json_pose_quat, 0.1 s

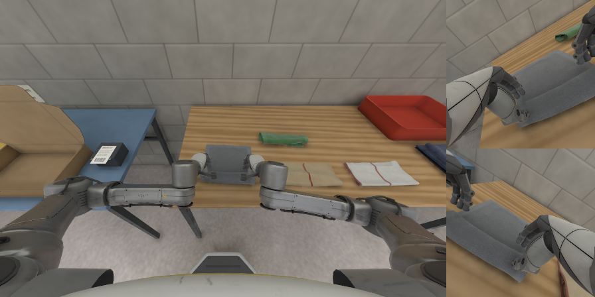R 504 -110 57, 10 14 -98, 99 2 10, 35, tips 14 25 134, 25 76 136, 6 77 135, -12 77 131. L 512 74 56, 10 -14 -98, -99 2 -11, 36, tips 14 -25 134, 25 -77 135, 7 -77 136, -11 -77 131. Base. Head 0 49. Camera 133 0 644, 66 0 -75, 0 -100 0
{"right": {"position": [0.504, -0.110, 0.057], "rotation": [0.013, -0.695, -0.713, -0.086], "gripper": 0.035, "thumb": [0.014, 0.025, 0.134], "index": [0.025, 0.076, 0.136], "middle": [0.006, 0.077, 0.135], "ring": [-0.012, 0.077, 0.131]}, "left": {"position": [0.512, 0.074, 0.056], "rotation": [0.013, 0.695, -0.714, 0.088], "gripper": 0.036, "thumb": [0.014, -0.025, 0.134], "index": [0.025, -0.077, 0.135], "middle": [0.007, -0.077, 0.136], "ring": [-0.011, -0.077, 0.131]}, "base": [0.000, 0.000, 0.000], "head": [0.001, 0.848]}

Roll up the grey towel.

{"right": {"position": [0.488, -0.110, 0.050], "rotation": [0.000, -0.697, -0.711, -0.098], "gripper": 0.036, "index": [0.025, 0.076, 0.135]}, "left": {"position": [0.497, 0.074, 0.048], "rotation": [0.001, 0.693, -0.714, 0.100], "thumb": [0.014, -0.024, 0.134]}}
